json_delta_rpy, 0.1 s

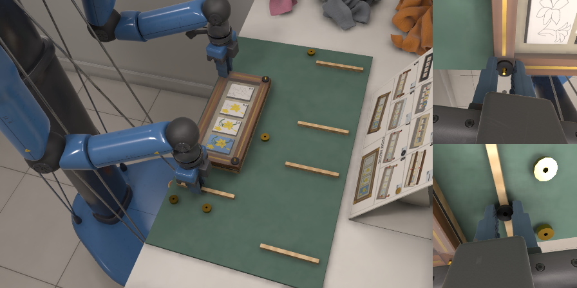R 368 -106 35, 0 0 -100, 0 -100 0, 21. L 322 273 63, 0 0 -100, -17 -99 0, 20. Base. Camera 724 -620 1074, -27 51 -82, 94 32 -11

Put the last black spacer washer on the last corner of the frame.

{"right": {"grip": 0.00}, "left": {"grip": 0.38}}
